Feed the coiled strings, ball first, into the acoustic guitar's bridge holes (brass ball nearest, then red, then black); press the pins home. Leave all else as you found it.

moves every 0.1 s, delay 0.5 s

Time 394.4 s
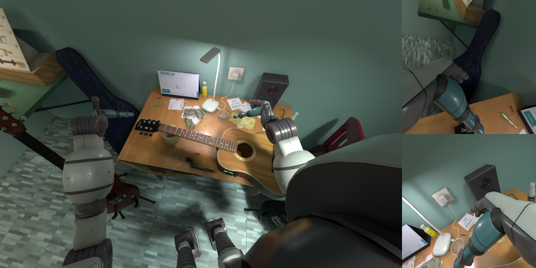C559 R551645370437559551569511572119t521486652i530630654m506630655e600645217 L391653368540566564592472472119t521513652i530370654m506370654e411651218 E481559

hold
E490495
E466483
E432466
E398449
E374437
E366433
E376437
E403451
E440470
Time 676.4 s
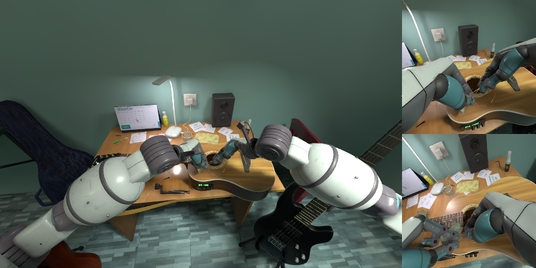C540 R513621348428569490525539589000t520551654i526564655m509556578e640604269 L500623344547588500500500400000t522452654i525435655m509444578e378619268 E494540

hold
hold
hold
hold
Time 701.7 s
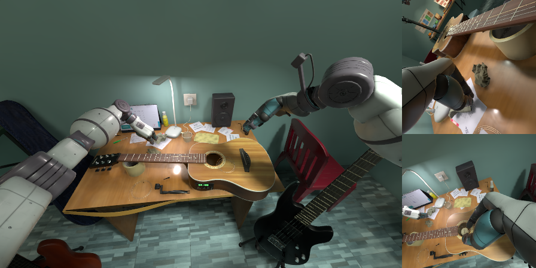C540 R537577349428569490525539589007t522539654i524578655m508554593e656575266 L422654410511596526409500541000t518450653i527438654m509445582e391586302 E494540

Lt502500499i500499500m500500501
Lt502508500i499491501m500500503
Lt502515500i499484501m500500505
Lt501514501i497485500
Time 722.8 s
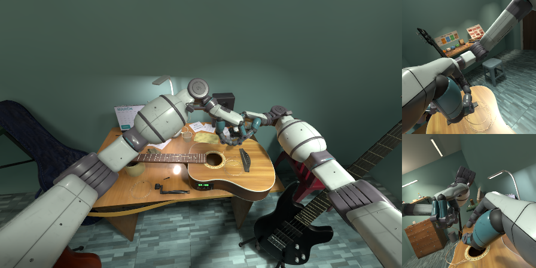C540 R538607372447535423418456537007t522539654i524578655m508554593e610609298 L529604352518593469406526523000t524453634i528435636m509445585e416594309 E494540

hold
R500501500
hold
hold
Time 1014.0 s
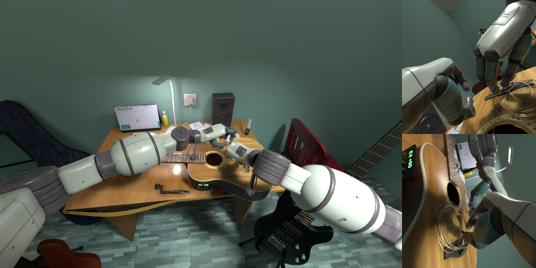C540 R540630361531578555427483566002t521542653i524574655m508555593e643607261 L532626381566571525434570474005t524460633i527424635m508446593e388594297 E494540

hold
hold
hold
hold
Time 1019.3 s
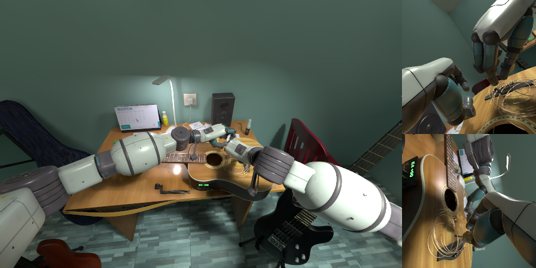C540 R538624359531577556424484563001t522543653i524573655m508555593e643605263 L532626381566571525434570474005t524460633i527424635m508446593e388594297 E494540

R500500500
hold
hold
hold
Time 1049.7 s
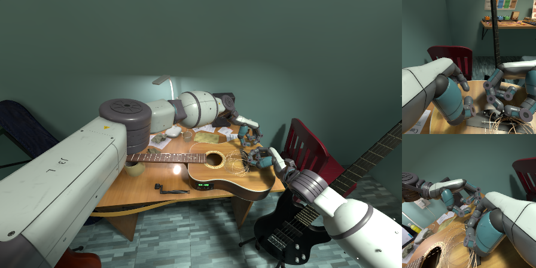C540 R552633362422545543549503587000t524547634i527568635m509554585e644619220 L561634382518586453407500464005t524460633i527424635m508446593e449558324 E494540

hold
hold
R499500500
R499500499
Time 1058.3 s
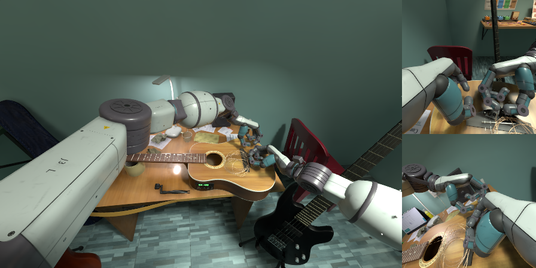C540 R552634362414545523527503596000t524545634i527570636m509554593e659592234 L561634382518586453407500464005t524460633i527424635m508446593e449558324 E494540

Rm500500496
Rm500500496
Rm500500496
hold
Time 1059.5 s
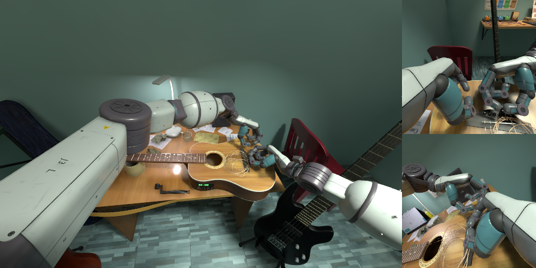C540 R552634362414545523527503596000t524546632i528569635m509553581e659592234 L561634382518586453407500464005t524460633i527424635m508446593e449558324 E494540

R498500501
R498500501
R497500501
R498501501
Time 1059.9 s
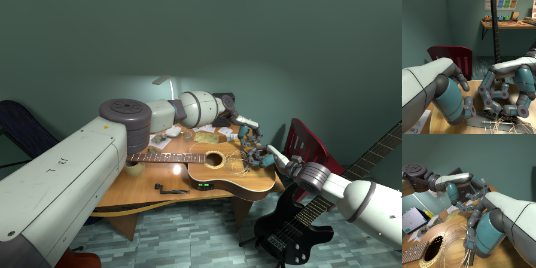C540 R551634363414545523527503596000t524546632i528569635m509555579e659593234 L561634382518586453407500464005t524460633i527424635m508446593e449558324 E494540

hold
R500502500
R500502500
R500502500
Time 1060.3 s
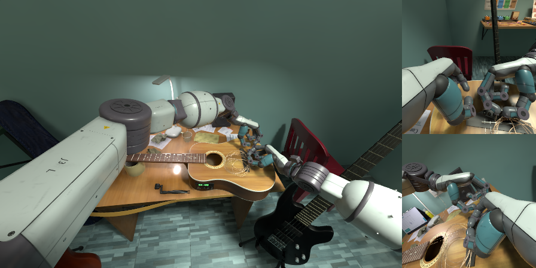C540 R550634363414545523527503596000t524546632i528569635m509555579e658594234 L561634382518586453407500464005t524460633i527424635m508446593e449558324 E494540

hold
hold
R500500500t500502499
Rt500499500i500501500m500499505
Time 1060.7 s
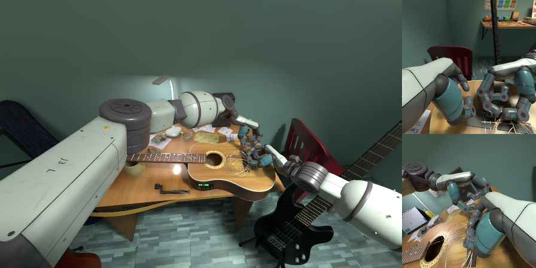C540 R550635363414545523527503596000t525546632i528569635m509555579e658595235 L561634382518586453407500464005t524460633i527424635m508446593e449558324 E494540

Rt500497501i499505501m500501509
R500500500t500496501i499506501m500499512
Ri499506500
Rm500499505
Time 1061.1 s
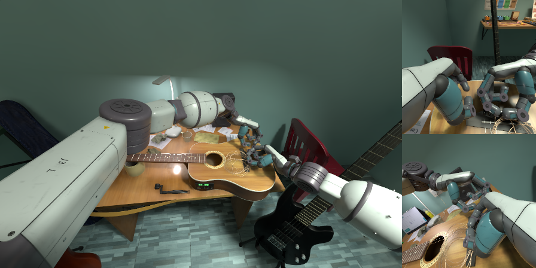C540 R550635363414545523527503596000t525546632i528569635m509555579e658595235 L561634382518586453407500464005t524460633i527424635m508446593e449559324 E494540

Ri500501500
R500499500
R500497500
R500495500
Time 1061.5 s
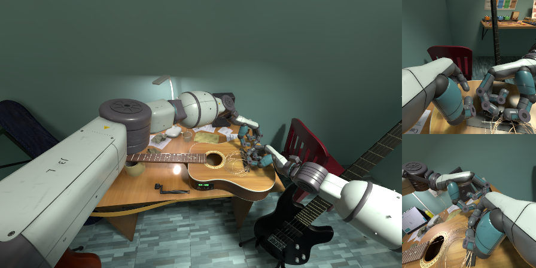C540 R550635363414545523527503596000t525544633i527573635m509555588e658595234 L561634382518586453407500464005t524460633i527424635m508446593e449559324 E494540

R501493500
R501492500
R501494500
hold
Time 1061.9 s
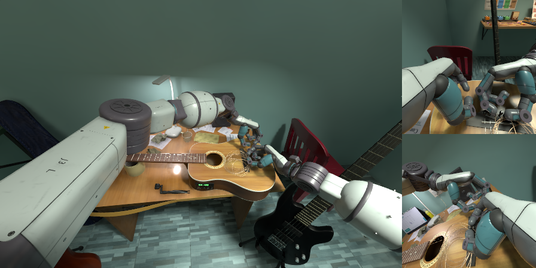C540 R550634363414545523527503596003t525541633i527576635m509554593e658595234 L561634382518586453407500464005t524460633i527424635m508446593e449558324 E494540

hold
hold
hold
hold
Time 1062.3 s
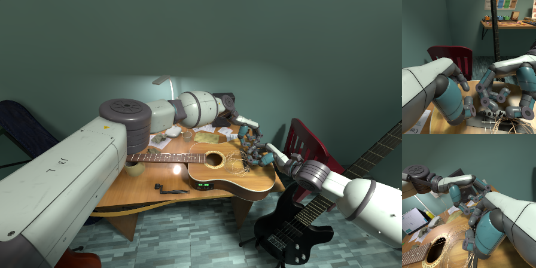C540 R550632363414545523527503596003t525541633i527575635m509554593e659593234 L561634382518586453407500464005t524460633i527424635m508446593e449558324 E494540

Rt500504500i500497500
R499501500t499505500i500495500
Ri500495500
Rt500504500i501495500
Rt500503500i500495500
Rt500503500i500495500
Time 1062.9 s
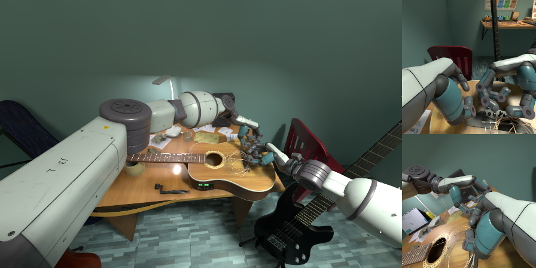C540 R550631363414545523527503596003t525541633i527575635m509554593e659593235 L561634382518586453407500464005t524460633i527424635m508446593e449558324 E494540

Rt500504500i500496500
Rt500501499i500498499
Rt501507496i501492496m500500498
Rt501504497i501495497m500499496
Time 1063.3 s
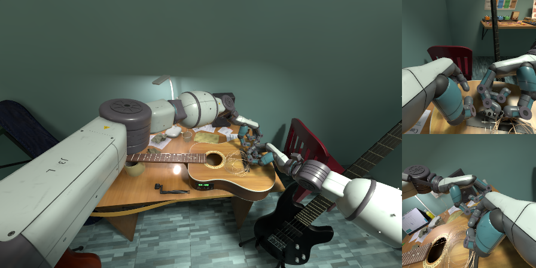C540 R550632363414545523527503596000t524546633i527570635m509554593e659593235 L561634382518586453407500464005t524460633i527424635m508446593e449558324 E494540

Rt500502499i500498499
Rm500500496
Rt500501499m500500496
hold
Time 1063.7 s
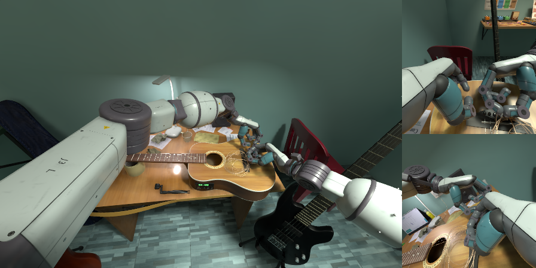C540 R550632363414545523527503596000t524549634i528566636m509554593e659593235 L561634382518586453407500464005t524460633i527424635m508446593e449558324 E494540

Ri500499499m500501498
hold
hold
R500503500e502495503
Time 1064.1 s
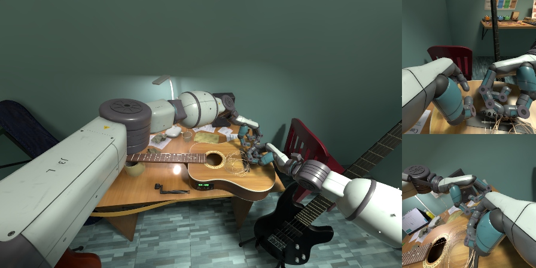C540 R550632363414545523527503596000t524549633i528565635m509553589e659593235 L561634382518586453407500464005t524460633i527424635m508446593e449558324 E494540

R500505499e501496502
R500505500t501502499i501498499e500499501
R500505499t502509495i502491495e499502500
R500506500t503517492i503484491m500500499e499503500 L500501500
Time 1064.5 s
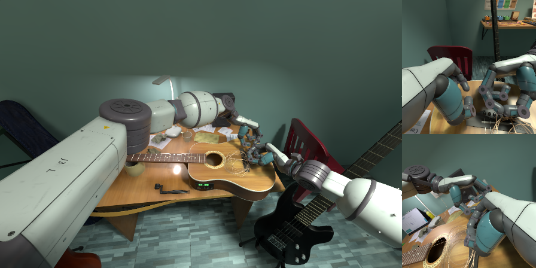C540 R550632363414545523527503596000t524549633i528566635m509554585e659593235 L561634382518586453407500464005t524460633i527424635m508446593e449558324 E494540

R500506500t502514494i502487493m500500497e499503499
R500506500t501511495i501490494e498504499
R500506500t501509496i501492496m500500499e498504499
R500507500t501506497i501494497m500500501e498504500
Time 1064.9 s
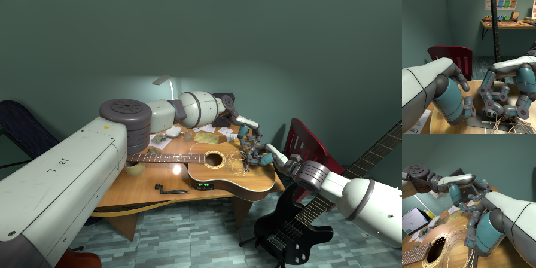C540 R550633363414545523527503596000t524549632i528565635m509555585e659592235 L561634382518586453407500464005t524460633i527424635m508446593e450559324 E494540

R500507500t501503499i501498499m500500503e499503500
R501506501499500500500i500498499m500500504e499502500
Re499502500
R500506501m500500503
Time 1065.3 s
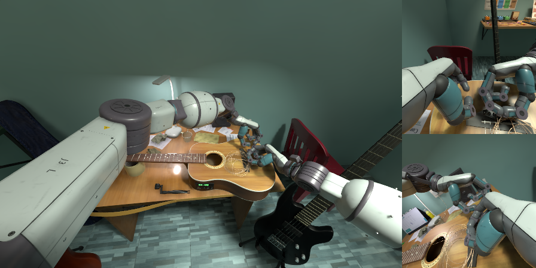C540 R550634363414545523527503596000t524550633i528564634m509555583e659593235 L561634382518586453407500464005t524460633i527424635m508446593e449559324 E494540

hold
hold
hold
hold
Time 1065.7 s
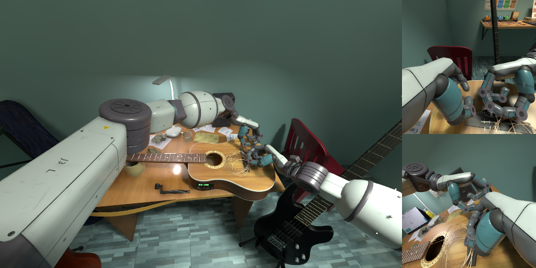C540 R550634363414545523527503596000t524549633i528564634m509555586e659593235 L561634382518586453407500464005t524460633i527424635m508446593e449559325 E494540

hold
R501508501
R501509501
R500510501
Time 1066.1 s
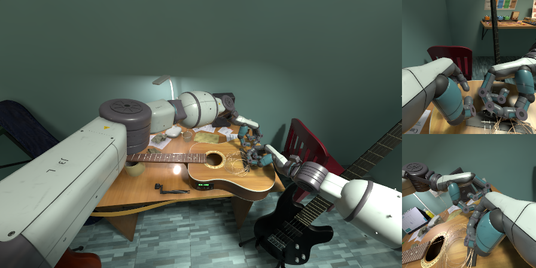C540 R550634363414545523527503596000t524549633i528564634m509555588e658594235 L561634382518586453407500464005t524460633i527424635m508446593e449559325 E494540

R500510501
R500511501
hold
hold
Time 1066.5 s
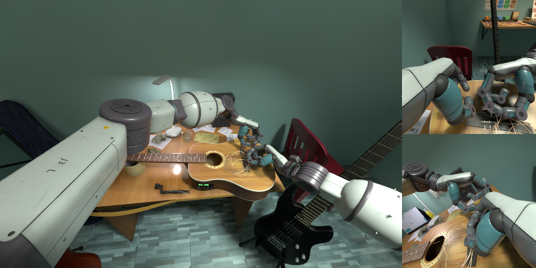C540 R550634363414545523527503596000t524549633i528564634m509555588e659594235 L561634382518586453407500464005t524460633i527424635m508446593e449559325 E494540

hold
hold
R501507501
R501503501
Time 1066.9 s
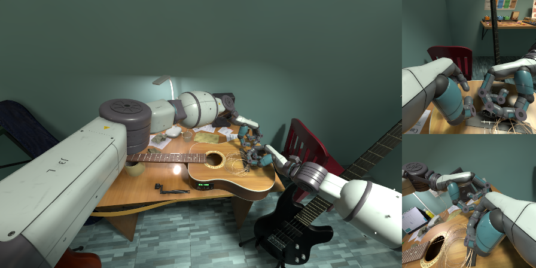C540 R550635364414545523527503596000t524549633i528563633m509555588e658594236 L561634382518586453407500464005t524460633i527424635m508446593e449559325 E494540

R500500501
R500497501
R501495502
R502492503
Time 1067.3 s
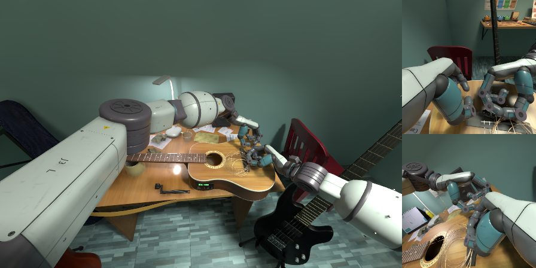C540 R550635364414545523527503596000t524549633i528563633m509555588e658594236 L561634382518586453407500464005t524460633i527424635m508446593e449559325 E494540

R502492503
R502492503t501504498i501496498
R502495502t501505498
Ri501495498m500500499
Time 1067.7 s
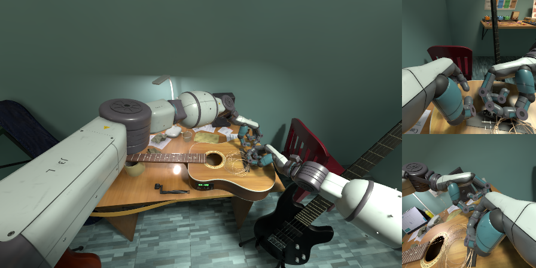C540 R550634363414545522527504596000t524549633i528564635m509555588e658593235 L561634382518586453407500464005t524460633i527424635m508446593e449558324 E494540

Rt501506497
Ri501494497
Rt501503499i500498499m500500496
Rt501501499i500499499
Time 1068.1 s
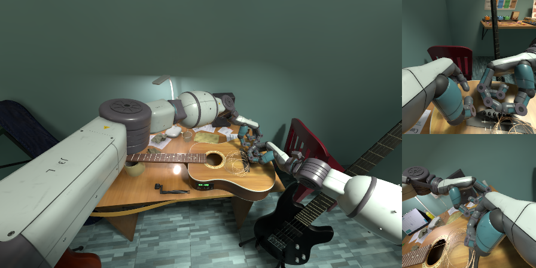C540 R551631364414545522527504596000t524549633i528565635m509555588e659591236 L561634382518586453407500464005t524460633i527424635m508446593e449558324 E494540

R499502501
R497504503i501499499m499500500
R496506503m500500501
R497505502m500500501
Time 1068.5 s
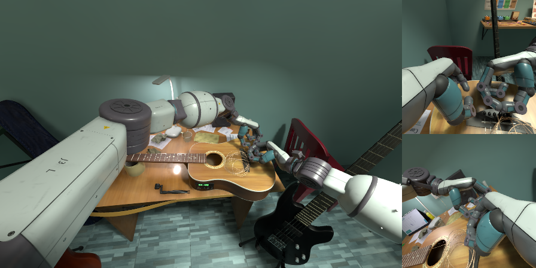C540 R551630364414545522527504596000t524549633i528564635m509555587e660590236 L561634382518586453407500464005t524460633i527424635m508446593e449558324 E494540

R499505500m500500501
R500504500
R500504500t501504498i500496498m500500501
R500504500t502512494i502490494
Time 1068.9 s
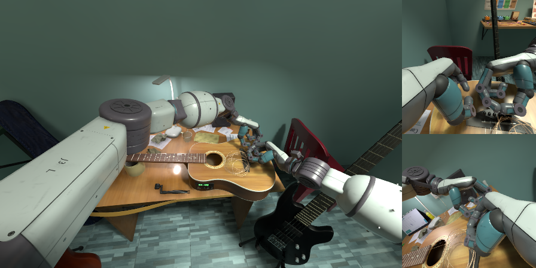C540 R550631365414545522527504596000t524549633i528565635m509555584e659591237 L561634382518586453407500464005t524460633i527424635m508446593e449559324 E494540

R500504500i502489494m500500499
R500505500t501512494i500489494m500500498
R500506500t501512494i496492495m500500497
R500507500t501513494i496491495
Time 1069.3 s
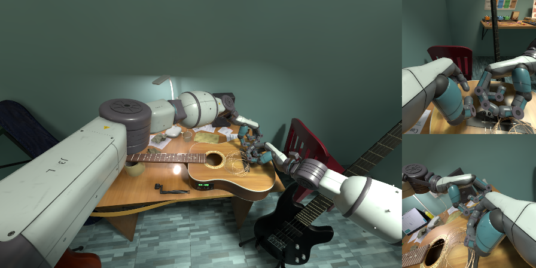C540 R550633365414545522527504596000t524549633i529565635m509555585e658593237 L561634382518586453407500464005t524460633i527424635m508446593e449558324 E494540

R501508501i498488493m500500498
R501508501t502514493i500487492
Ri502486491
Rt502515492m500501499
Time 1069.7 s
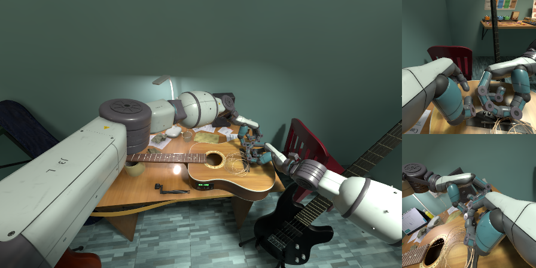C540 R550634365413545522527503596000t525551632i533563634m509555584e658594237 L561634382518586453407500464005t524460633i527424635m508446593e449559324 E494540

Ri503485490
Rt502516492
Rt502516491i503484489m500500499
Rt502517491
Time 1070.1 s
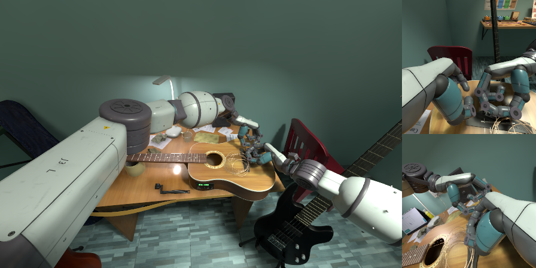C540 R550634366414545522527503596000t525551632i528564635m509555582e658594238 L561634382518586453407500464005t524460633i527424635m508446593e450559325 E494540

Rm500500499
Rt503518490i504483488m500500499
Rm500500499
Rm500500499
